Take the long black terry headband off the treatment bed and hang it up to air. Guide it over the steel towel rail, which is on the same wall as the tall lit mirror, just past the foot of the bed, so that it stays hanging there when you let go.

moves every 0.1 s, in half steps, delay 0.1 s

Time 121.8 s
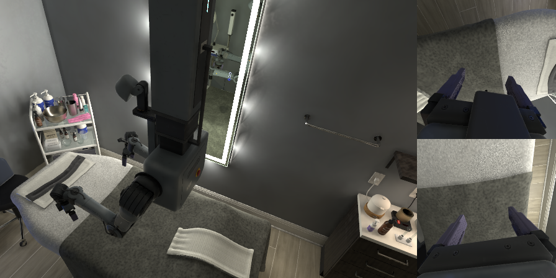C539 R396837587487599493530510595094e472789535 L345831471500599514432490573094e427788429

hold
B501498503
B503494512
B507488524
B510481536
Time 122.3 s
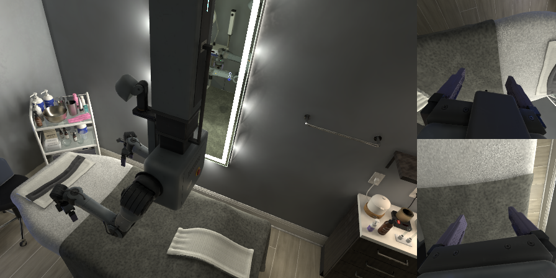C539 R393837586487599493528510595094e471789536 L345831469500599514430490571094e427788429

B514475547
B517471556
B519468564
B520465570
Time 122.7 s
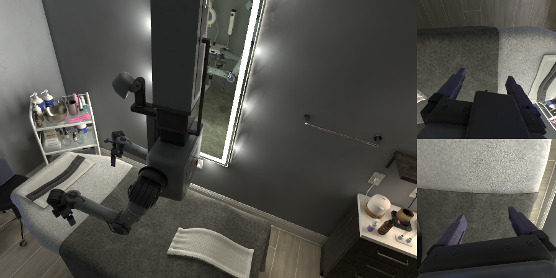C539 R373837584488599491513510599094e459789544 L343831461498599514420490560094e430788433

B522462574
B523461575
B523462575
B522463574
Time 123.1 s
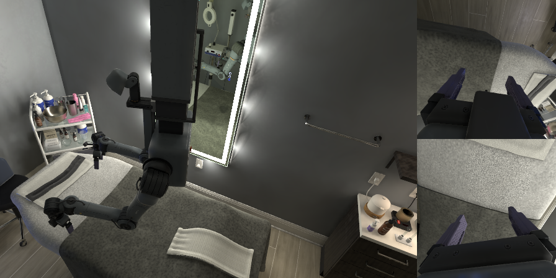C539 R342837572491599489488510599094e432789556 L344831445495599513408490538094e436788441

B521465570
B519468564
B516471556
B513476547
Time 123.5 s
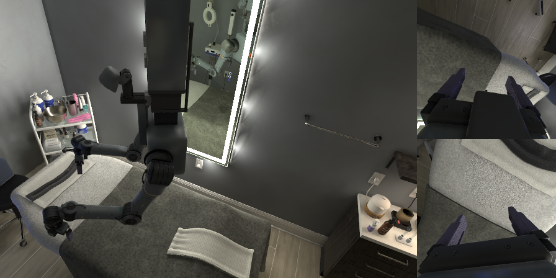C539 R322837559493599487470510595094e416789560 L347831435492599512403490520094e437788447

B511481536
B507487525
B504493513
hold
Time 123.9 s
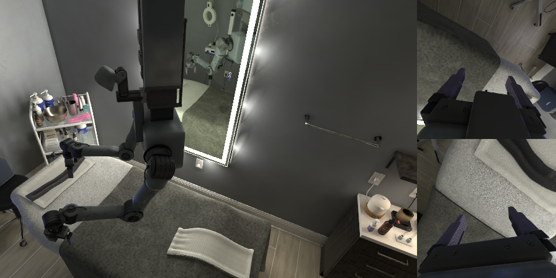C539 R311837550494599486461510591094e403789560 L349831429491599511401490510094e438788451

hold
hold
hold
hold
hold
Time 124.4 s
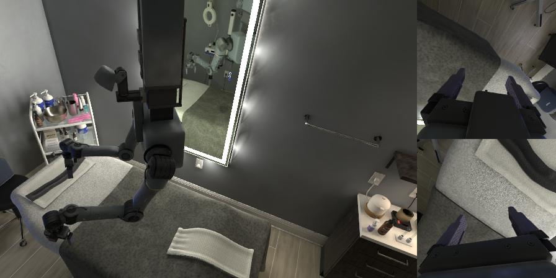C539 R312837550494599486461510591094e403789560 L349831429491599511401490510094e438788451

R497500501502498501500
R493498505503494504500
R483494512507488508500
R474492516511482510500
R467488522515474514500
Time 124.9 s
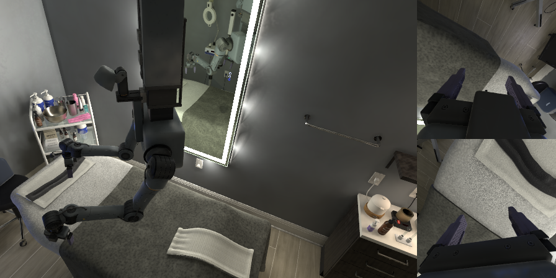C539 R310837551492599489456507590094e402789561 L349831429491599511401490510094e438788451

R458484526521466517500
R451482532524460519500
R442476536528454520500e476490531
R439472539534450521500e474488534
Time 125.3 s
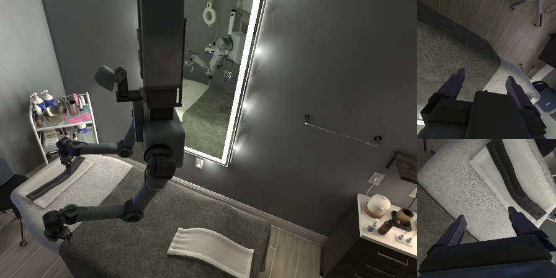C539 R301833557481598500436488576094e399788567 L349831429491599511401490510094e438788451

R433466541540444522500e476488540
R430462544546438520500e475486546
R427458544551434518500e475482550
R423452543558430517500e475480552
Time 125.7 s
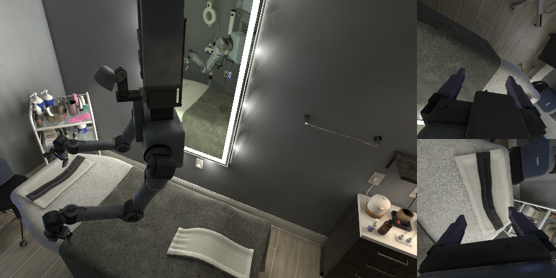C539 R284825567460590519414456527094e392784578 L349831429491599511401490510094e438788451

R423450543564428516500e475476557
R428450543570426512500e475474559
R431446542576426508500e477468560
R435448537582424505500e478464563
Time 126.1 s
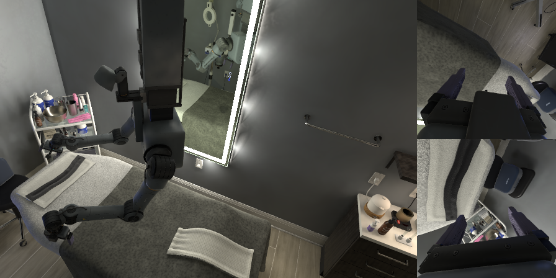C539 R269815575439573530422449464094e387780588 L349831429491599511401490510094e438788451

R438452532586424502500e480460564
R445460522592424498500e479458561
R455472505598422495500e479454557
R469488487599422493500
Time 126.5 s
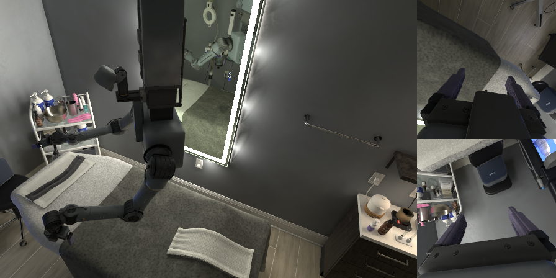C539 R255805581419551530462494408094e382771601 L349831429491599511401490510094e438788451

R481504480597426489500
R487516480595430488500
R492518480590434488500e480450532
R498516481586438489500e477446529
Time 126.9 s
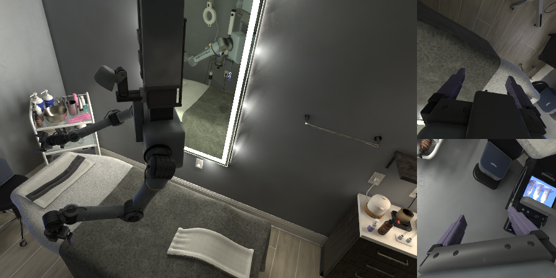C539 R250805578409540514516563424094e378761611 L349831429491599511401490510094e438788451

R503518490584440488500e479444525
R508524506580442486500e481446524
R514528522579446485500e486448524
R520532541574450485500e489448526
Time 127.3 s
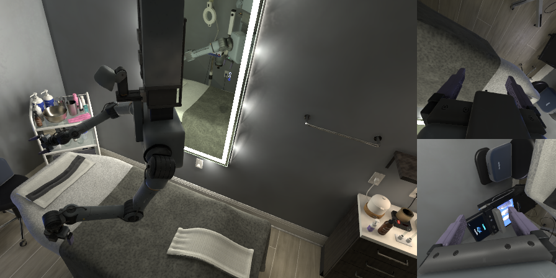C539 R251810577411545497545589500094e372746618 L349831429491599511401490510094e438788451

R525534554571454483500e495452524
R529536568566458483500e499456524
R534536577560460482500e502460523
R539534584556464481500e504462524
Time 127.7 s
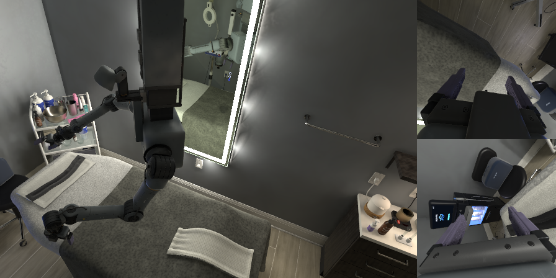C539 R256817588417556495545572554094e372738622 L349831429491599511401490510094e438788451

R540530586550468480500e506466523
R543528586545470480500e508470520
R544526584541472480500e509472518
R544522579534476481500e509476518
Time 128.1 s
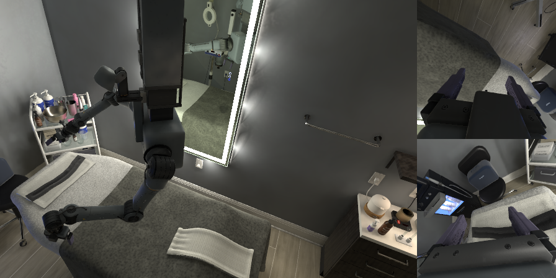C539 R265824607427568499534538586094e373731627 L349831429491599511401490510094e438788451

R543520572528480483500e510480516
R539516566525484485500e509482513
R535514555520486486500e508484511
R531510546517488488500e505490509
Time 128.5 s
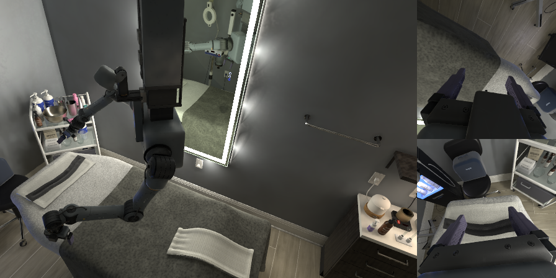C539 R275828625437577506521510597094e376725632 L349832429491599511401490510094e438789451

R524506536513490491500
R517506524508494493500
R511504514504496495500
R504500506
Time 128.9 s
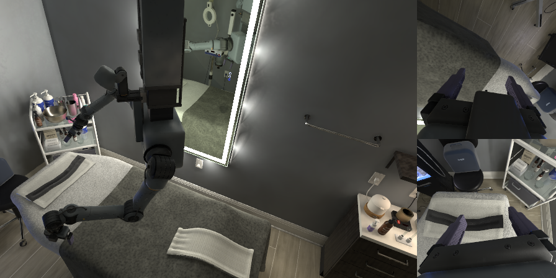C539 R279830632442581508515500599094e377724633 L349831429491599511401490510094e438788451

hold
hold
hold
R500506500 L500506500
R500518500e498514499 L500516500e500516500
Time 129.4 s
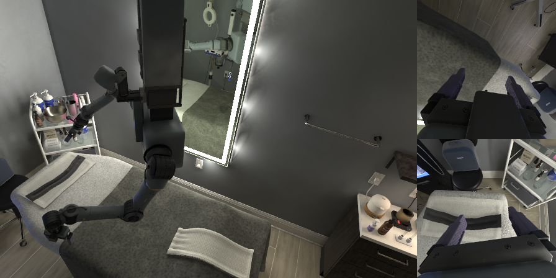C539 R280830632442581508514500599094e377724633 L349832429491599511401490510094e438788451

R500530500e500530500 L500530500e500532500
R501542498e500540500 L502542501e500542500
R500550500e497546496 L500550500e501542503
R500548500e497546496 L500548500e501542503
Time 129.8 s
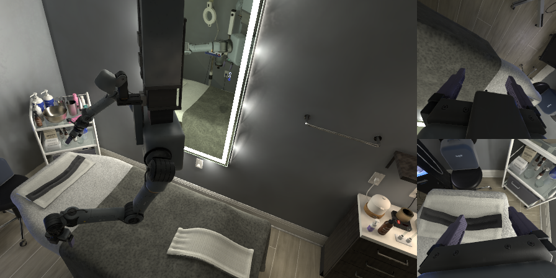C539 R280836632442581508514500599094e377730632 L349838429491599511401490510094e438794451

R500542500e500542500 L500542500e500540500
R500540500e500540500 L500540500e500540500
R500540500e500540500 L498540499e500540500
R500540500e500540500 L500538500e500540500
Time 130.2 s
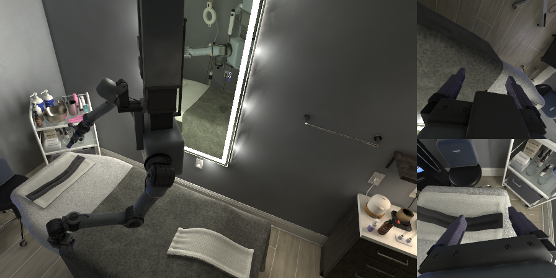C539 R280846632442581508514500599094e376739632 L349848429491599511401490510094e438803451

R500540500e500540500 L500538500e500540500
R500538500e500538500 L500538500e500540500
R500538500e500538500 L500540500e500540500
R500540500e500540500 L500540500e500540500
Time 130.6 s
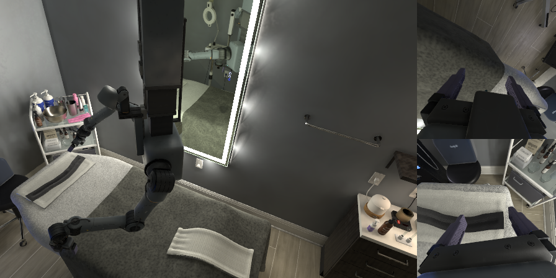C539 R280856632442581508514500599094e376750632 L349858429491599511401490510094e438814451

R500540500e500540500 L500540500e500540500
R500536500e502538501 L500536500e499540497
R500526500e504534506 L500528500e500540496
R500514500e505520504 L500514500e499526497
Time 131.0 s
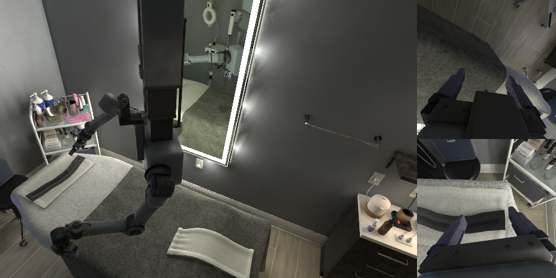C539 R280865632442581508514500599094e377759633 L349866429491599511401490510094e438823451

hold
hold
hold
hold
